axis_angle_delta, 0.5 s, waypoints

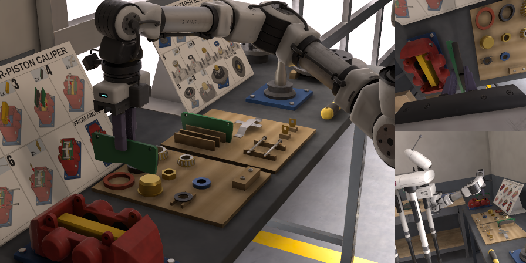R 680 246 1055, 0 0 -100, 11 -99 0, 17. Base. Camera -45 1046 1536, 53 -75 -40, -82 -58 0

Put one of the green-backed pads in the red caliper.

position: -4.1 15.6 -1.5; gripper: 0.0
